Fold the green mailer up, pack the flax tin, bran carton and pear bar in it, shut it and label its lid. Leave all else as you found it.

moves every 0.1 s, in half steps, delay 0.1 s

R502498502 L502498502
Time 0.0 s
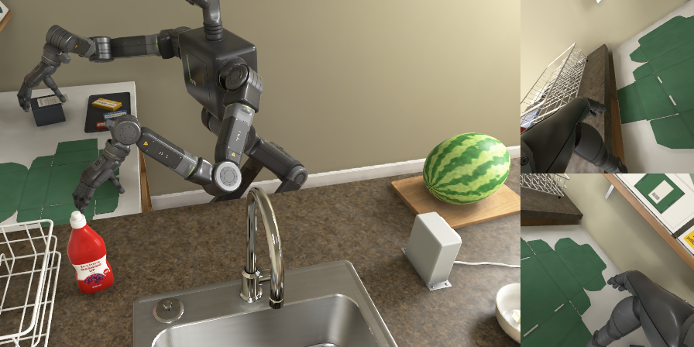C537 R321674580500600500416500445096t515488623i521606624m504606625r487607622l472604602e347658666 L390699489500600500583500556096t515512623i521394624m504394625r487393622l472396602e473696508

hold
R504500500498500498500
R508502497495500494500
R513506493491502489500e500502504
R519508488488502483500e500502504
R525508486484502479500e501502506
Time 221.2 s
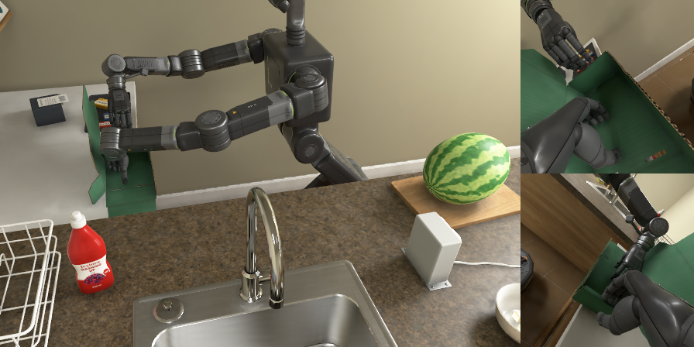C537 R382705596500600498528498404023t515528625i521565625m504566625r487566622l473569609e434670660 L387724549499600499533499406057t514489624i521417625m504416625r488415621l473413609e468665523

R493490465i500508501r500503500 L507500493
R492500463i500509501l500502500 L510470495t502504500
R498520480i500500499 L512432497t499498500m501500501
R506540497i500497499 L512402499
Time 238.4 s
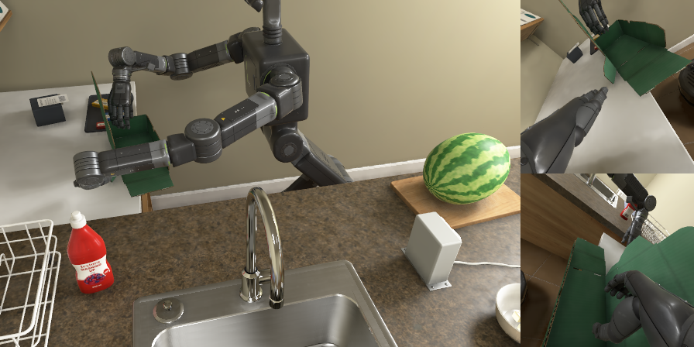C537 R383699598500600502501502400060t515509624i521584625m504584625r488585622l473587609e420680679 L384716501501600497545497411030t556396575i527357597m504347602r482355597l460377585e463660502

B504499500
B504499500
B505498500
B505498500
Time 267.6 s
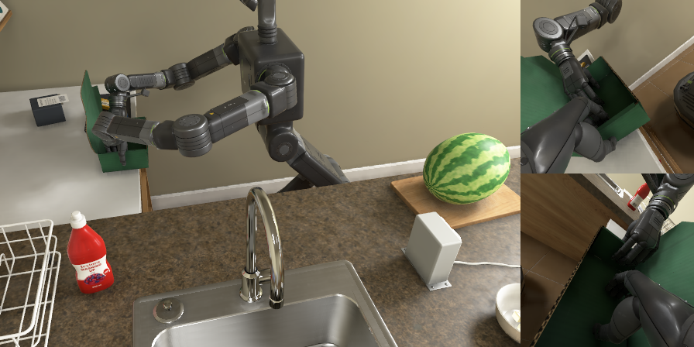C537 R375724597499600500505500400061t515509624i521586625m504583625r488585622l473587609e420691678 L385718563500600500521500402019t515469623i521435626m504434626r487435622l472439609e455658506

L500486496t501486496i499517495l500502500
Lt501484495i499517495m501509497r500503499
Lt502483494i500518494m501509496l501502499
Lt502482493m501510496
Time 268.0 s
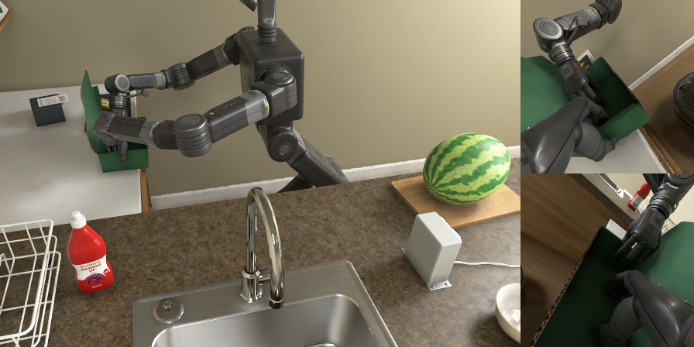C537 R375724597499600500505500400061t515509624i521586625m504583625r488585622l473587609e420691678 L385718563500600500521500402018t515468623i521436626m504435626r487436621l472440610e455658506

Lt502481493i499519493
Lt501480492i498519493l499500500
Lt502478492i498521493m500511496
Lt502477491r501502500
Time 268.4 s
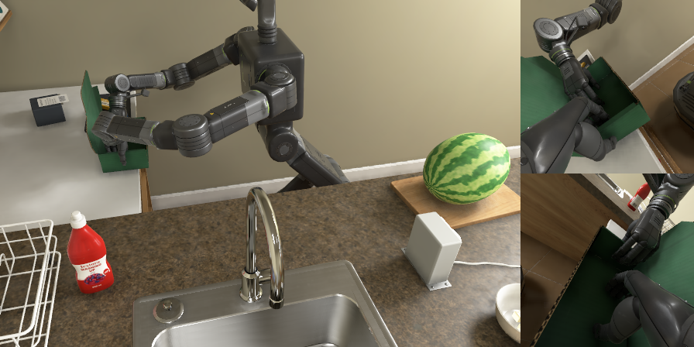C537 R376724597499600500506500400061t515509624i522586625m504584625r488585622l473587609e420691678 L385718562501600500521500402015t516467623i521438626m504437625r487437621l473441609e455658506

Lt502476491i499520493l501501500
Lt502475490i499519492m500509497r500502500
Lt502476489i500516493r500502499
Lt503474489i500518493m500507498r500502499
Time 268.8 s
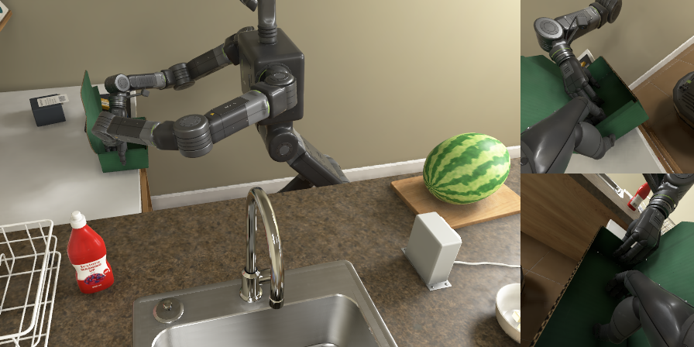C537 R375724597499600500506500400061t515509624i521586625m504583625r488585622l473587609e420691678 L385718561500600500522500402004t515463623i519444625m504444623r488440621l473442609e456658506

Lt503473487i500518492r500502500
Lt503471486i499519491m501508497r500501500
Lt503469485i498521490m501509496r500501500l500501500
Lt502467484r500502500
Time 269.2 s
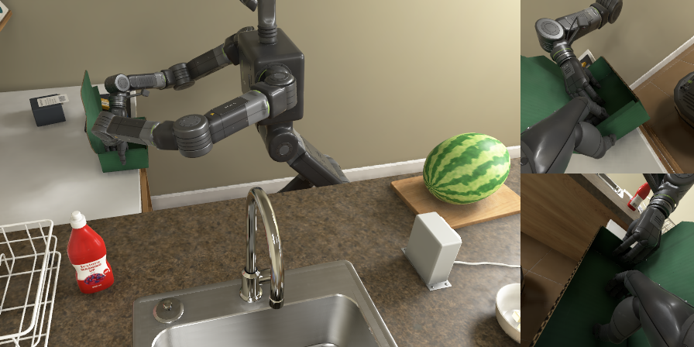C537 R375724597499600500506500400061t515509624i522586625m504583624r488585622l473587609e420691678 L384718561500600500522500402004t517464623i525446625m504445624r488442620l473442609e456658506

hold
L498492504t502482493i500511496m500505498r500501500
L498496504t501500500i501500500m500501500r500499500l500499500
L498498504t501501500i501499500m500499500r500498500l500498500
Lt500501500i501498500m500498500r500497500l500497500
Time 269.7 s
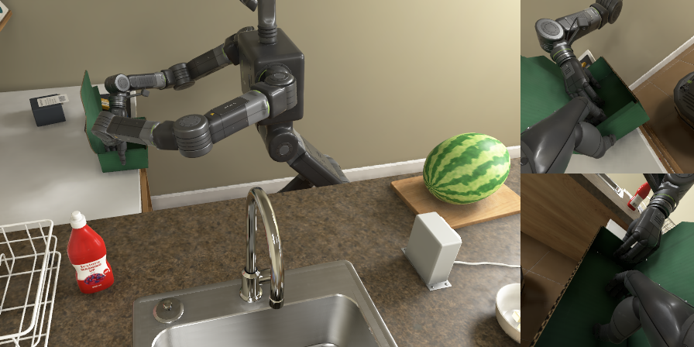C537 R375724597499600500505500400061t515509624i521586625m503583625r488585622l473587609e420691678 L385718562500600500521500402005t516465624i520445625m504444625r488443620l473443609e456658506

L502482502t500500499i500498499m500497499r500496500l500497500
L504448502t500501499i500497500m500497500r500496500l500497500e501470494
L512426495t499506499i500491500m500492500r500492501l500492500e510458483
L528428481t499507500m500493501r500494501l499492500e525460469
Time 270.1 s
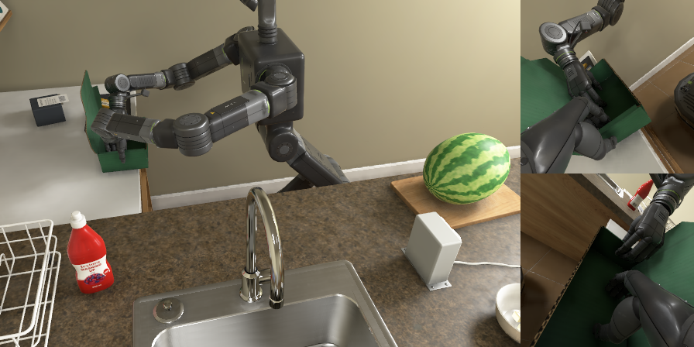C537 R375724597499600500505500400061t515509624i521586625m503583625r488585622l473587609e420691678 L385713562500600500522500402011t516468624i521442625m504441624r488439620l473439609e456656506

L534458477t499504501r500497501e527478469
L521488484m500498501
L506512495t500499500i500499500
L498520502t500499500m500499500
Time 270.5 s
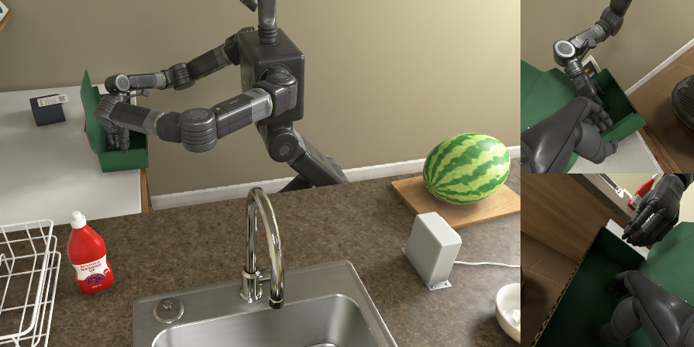C537 R375724597499600500505500400061t515509624i521586625m503583625r488585622l473587609e420691678 L390704558500600500522500402024t515474624i521435625m504435625r488433622l472431609e460651501

L498516504
hold
L500510500m500497502
L500510498m500496502
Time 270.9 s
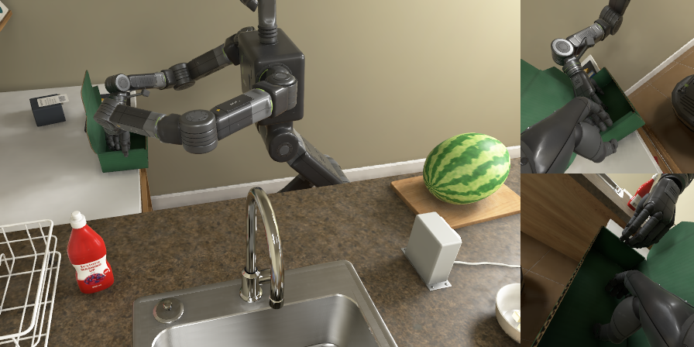C537 R375724597499600500505500400061t515509624i521587625m503584625r488585622l473587609e420691678 L389706559499600500522500402023t515473624i521434625m504436624r488433622l472431609e460652501

hold
Lm500495503
hold
Lm499495503
Lm499494503
R505522508t501503501i500494501m501498501r500492500l500493500 L500506502t500503500i500496500m499490503r500496500l500496500
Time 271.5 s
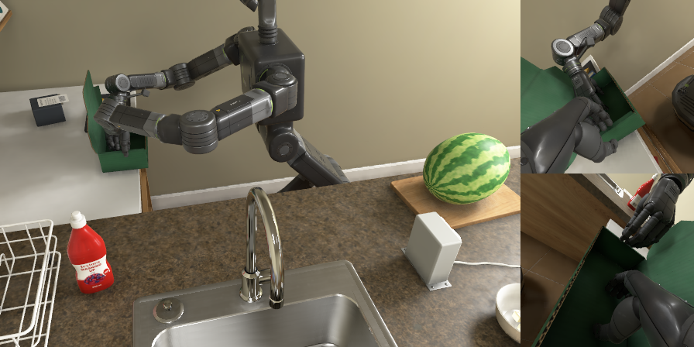C537 R376724597499600500505500400061t514509624i521586625m503584625r488585622l473587609e420691678 L389706559499600501522501402023t515473624i521434625m504436624r488433622l472431609e460652500

R505484508t501516499i500488500m501495500 L505486506500492500500t500509500i500490500m500483503r500490500l500491500
R505440508t502530495i500481499m501491499 L509466509502482500500t500509500i500490500m500480503l500491500
R505396506t503538489i499476496m500487498l499498500 L516462517502472502500i500494500m500485501
R509378507500504502500i499482496m500488498 L522472520504464504500m500501499e530474475
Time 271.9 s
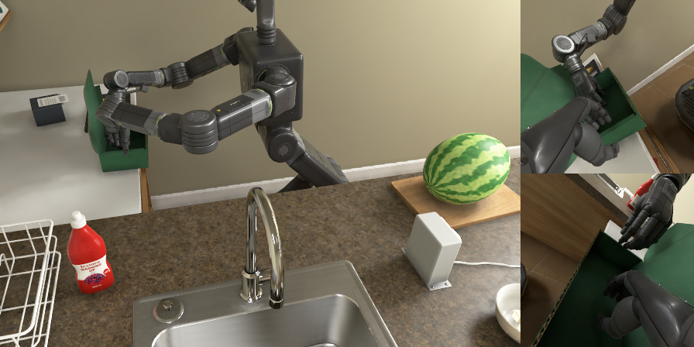C537 R375717598500600502505502400028t516531622i521571624m504577624r488577622l473579610e419689678 L390702560499600501529501404045t515481624i521424625m504418627r488424622l472422609e462651499

R513412513498510502500t499480505i500509502m500502502 L524490518504468504500m500507498e526480479
R511458511498510500500 Lm500507499
hold
Rt499490501m500502500
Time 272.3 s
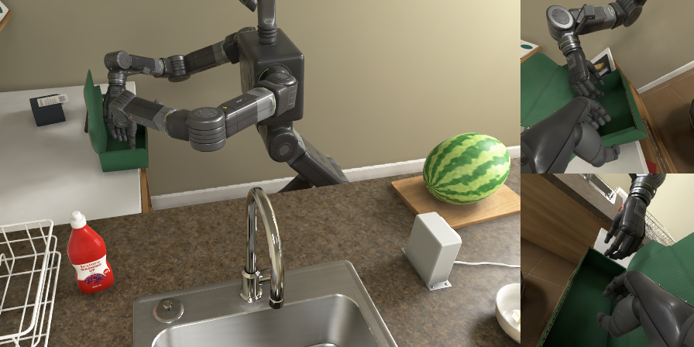C537 R377703600499600501500501400037t516523624i521574625m504575626r488577622l472579610e417683680 L393700562497600503545504411044t515483624i521424625m504423625r488424622l473421609e467646495

L500500502500500500500
hold
hold
R513484513496510500500 L513496507502490502500
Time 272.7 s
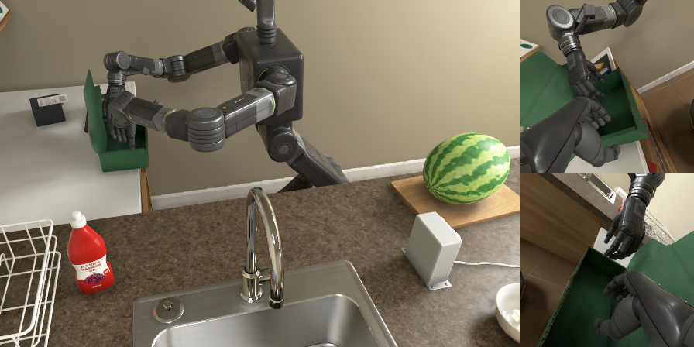C537 R377703599500600501500501400044t515517625i521576626m504576625r488577622l472579610e417683680 L393700562497600503545504411044t515483624i521424625m504424625r488424622l473421609e467646495

R520474524494520503500 L521494510502478502500
R530476537492530503500 L526494516504468504500
R534488541490536503500 L524496520504464504500
R536498545490540501500 L524500522506462503500
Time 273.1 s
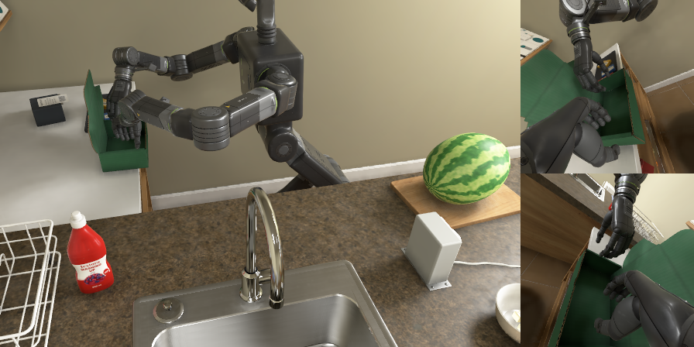C537 R381699604498600497486497401044t515517625i521576626m504576625r488577622l472579610e419685687 L396699564494600505558507419044t515483624i521424625m504424625r488424622l473421609e470644493

R536500545488540501500 L524502524506462503500
R538500541488540503500 L528504523507462505500
R542502536490540503500 L531504525505462506500
R549504527490538503500 L535506529505462506500
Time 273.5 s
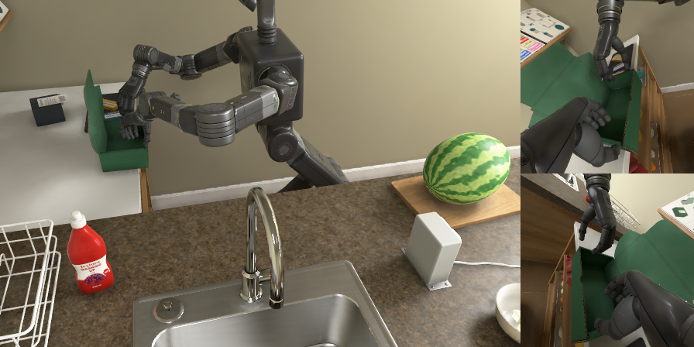C537 R388700612494599490459489409044t515517625i521576626m504576625r488577622l472579610e427690700 L401700569490599507576512437044t515483624i521424625m504424625r488424622l473421609e473641491

R556510519490538505500 L539510534507462507500e494520501
R565516504489538507500 L548516540507462509500
R573524491489538507500 L555524545505462512500
R573542483491536509500 L553542545505464512500
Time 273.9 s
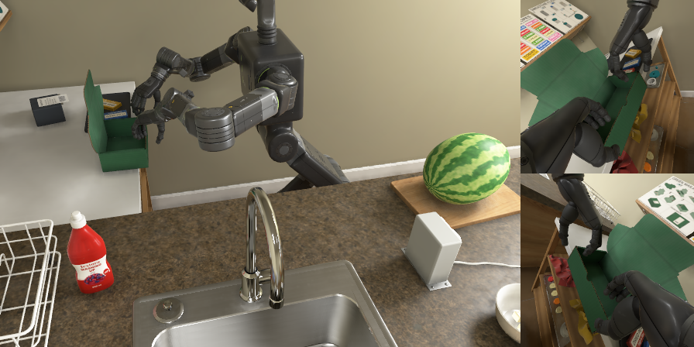C537 R399702615487598486437481424044t515517625i521576626m504576625r488577622l472579610e435695708 L409703576483598507589519459044t515483624i521424625m504424625r488424622l473421609e473644491

R565562482491532509500 L544562540505470512500
R535584487494520505500 L520584522503482508500e474578527
R505596491498510502500 L499594508500492504500e490568517
R484570496 L484566498e497540510
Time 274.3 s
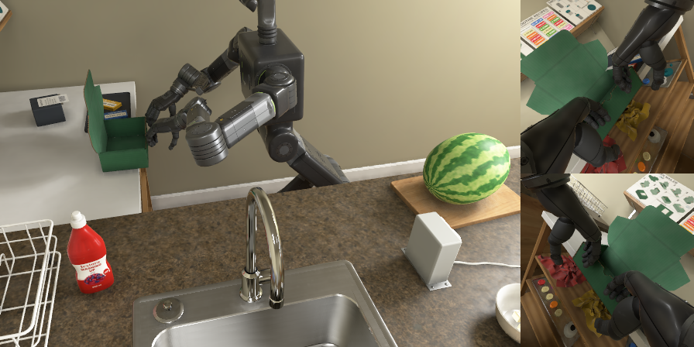C537 R409715612480597483426474438044t515517625i521576626m504576625r488577622l472579610e445707706 L415716582475597506593526475044t515483624i521424625m504424625r488424622l473421609e466659496

R476530496500500500500 L477528494e498514504
R463502491 L463502491e496494502
R449498489 L449498489e492488503
R434498484 L434498484502498500500e489486507
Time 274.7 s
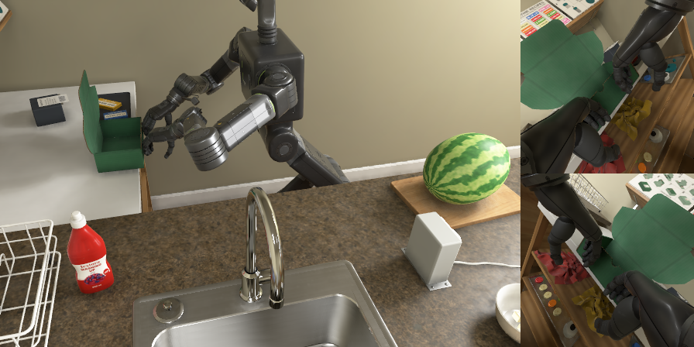C537 R403722610480597484425474439044t515517625i521576626m504576625r488577622l472579610e448708706 L410722581475597506593526476044t515483624i521424625m504424625r488424622l473421609e465663497

R422498483500498500500 L424498481e487486509
R416496480 L416496480e483484514
R414496480 L416496482e479486516
R418498482 L420496482e478488518
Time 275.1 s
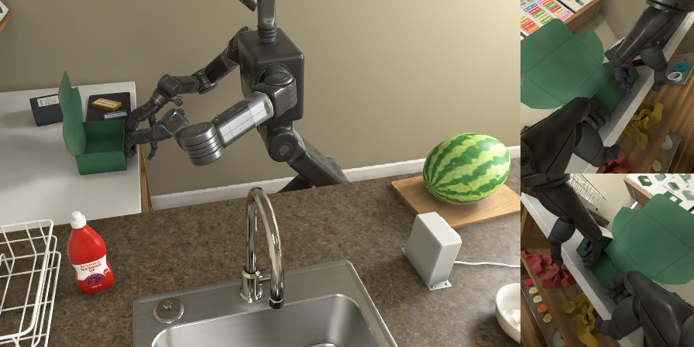C537 R388722607481597484426475438044t515517625i521576626m504576625r488577622l472579610e441706702 L394722578475597506594526476044t515483624i521424625m504424625r488424622l473421609e463660499

R424498483498498502500 L426496483500498502500e478490520
R434496486 L436496486
R451496489 L451496489
R473498495 L473496493
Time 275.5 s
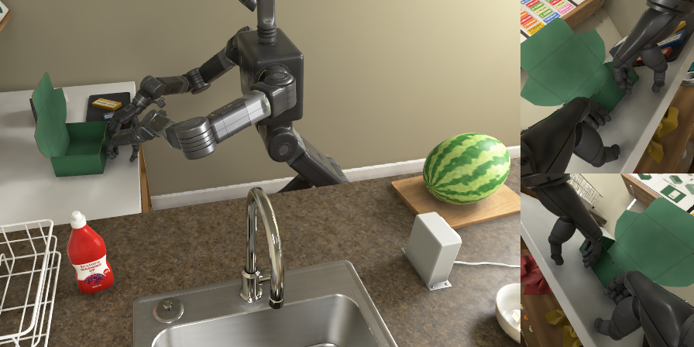C537 R373722604480597483427474437044t515517625i521576626m504576625r488577622l472579610e435703696 L380722575475597506594526477044t515483624i521424625m504424625r488424622l473421609e458658503

R492498499
hold
R502496500
hold
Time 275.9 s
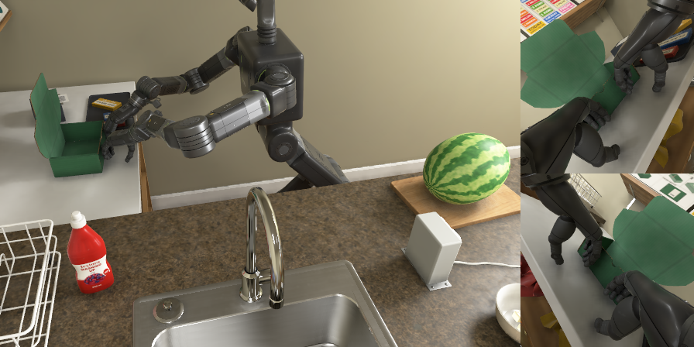C537 R370722603480596483427474437044t515517625i521576626m504576625r488577622l472579610e433702694 L377722574475597506594526477044t515483624i521424625m504424625r488424622l473421609e457658504

hold
hold
R502498498 L504498500
L506498499
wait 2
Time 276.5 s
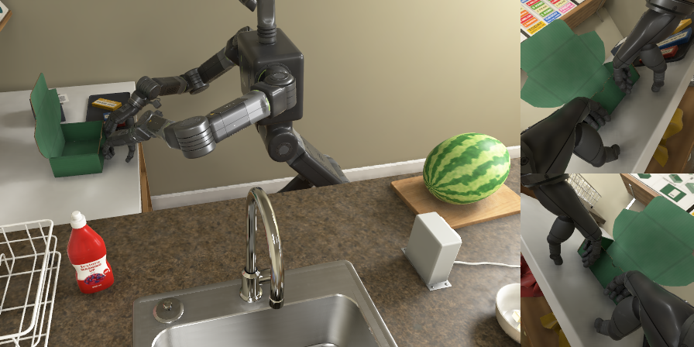C537 R370722603480596483427473437044t515517625i521576626m504576625r488577622l472579610e433703694 L378722574474597506594526477044t515483624i521424625m504424625r488424622l473421609e458658504

hold
R519476534502498500500t500497500i500503500m500503500r500503500l500503500 L514486495500500498500t500504500i500496500m500496500r500495500l500496500
R537456569502492500500t500492500i500509500m500509500r500508500l500509500 L525474490t500510500i500490500m500490500r500490500l500490500
R545450594506482499500t500487500i500513500m500513500r500513500l500513498 L533464485498502498500t500515500i500486500m500485500r500485500l500486499
R543460594508470497500t500489500 L535464487t500517500i500484500m500483500r500484500l500486497
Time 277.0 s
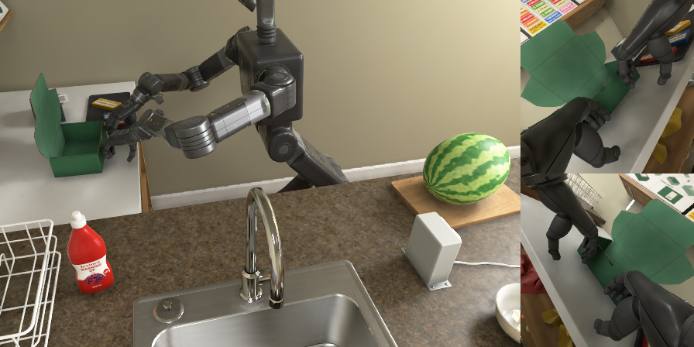C537 R373718609480597483428474436051t515514625i521580626m504580625r488580622l472583610e434700700 L380720573475597506594525477052t515487624i521419625m504419625r488419622l472416609e459656502

R539468593510464495500m500506500 L530464481498504496500t500517500i500486501m500483500r500484500l500487495
R535472591510460495500 L524466480499506492500t500515499i500486499m500485500r500488500l500490495
R535472589510460495500 L520466476497508490500r500492500
R534472587510460495500 L520464474497508490500r500495499e521452484
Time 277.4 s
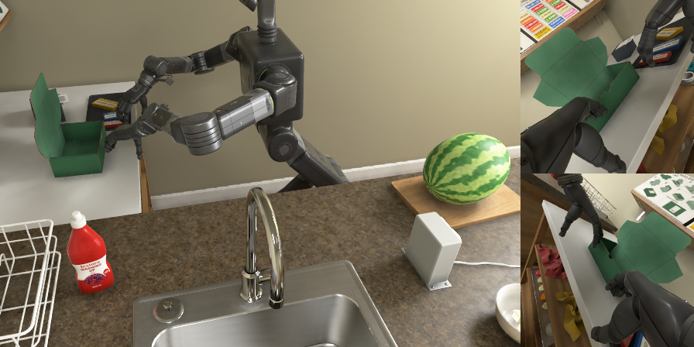C537 R381712627485598485443479420072t515503625i521590626m504590625r488590622l472592608e439689719 L386713569478597505594523474096t515508624i521398626m504397626r488398622l472399604e464651497

R534472587510460497500 L522464474497508490500e521450486
R535472589510460497500 L521462472497508490500
R535472589510460495500 L519462472497508490500r500499500
R536472587510460495500 L517462472497510490500
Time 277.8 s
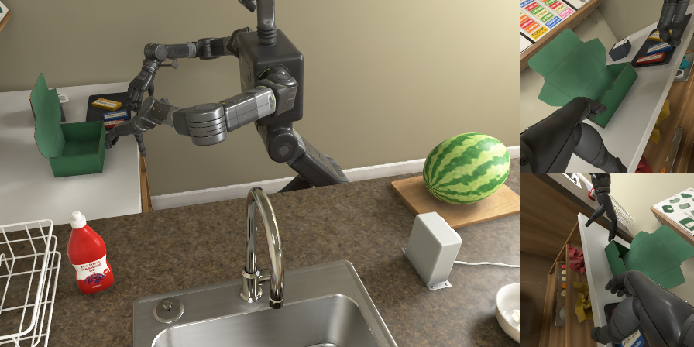C537 R388707644491599488466486407072t515503625i521590626m504591625r488590622l472592608e446678731 L390707564485599504594516469096t515512623i521395624m504393626r488393621l472396603e468642494

R536474587510458495500 L517464472497510490500
R536474587510460497500 L517466472497508490500
R536474587510460495500 L517464472497508490500
R534474585510460495500 L519464472495508488500e523470492
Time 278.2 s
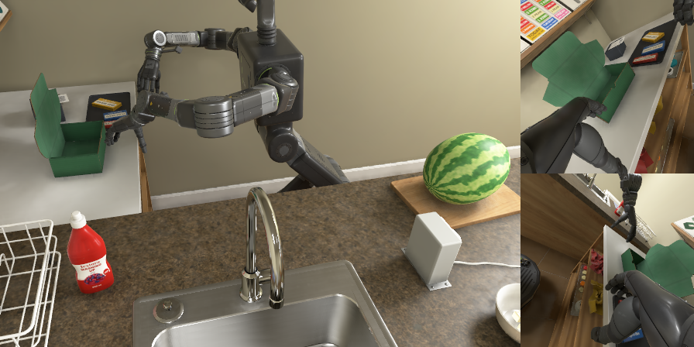C537 R395702661496600493493492401072t515503625i521590626m504591625r488590622l472592608e453670738 L393700559491600503592509463096t515512623i521395624m504393626r488393621l472396603e473636492

R534474585510460495500 L519464472495510488500e520476494
R534476581510462497500 L518466474497510490500e520478494
R525484556508474497500 L512478483e512488497
Le506498497
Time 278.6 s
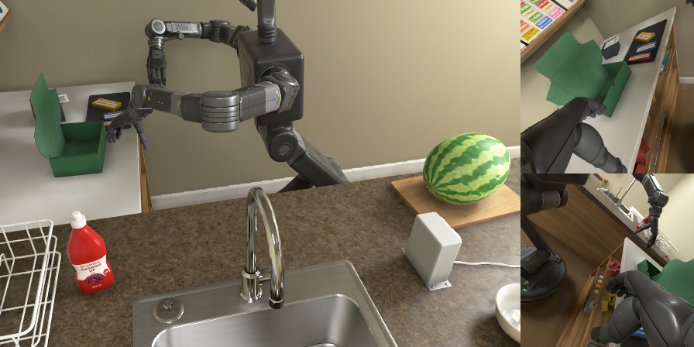C537 R402697678499600498519498402072t515503625i521590626m504591625r488590622l472592608e458662742 L397693553499600500590501457096t515512623i521395624m504393626r488393621l472396603e477631491

hold
hold
hold
hold
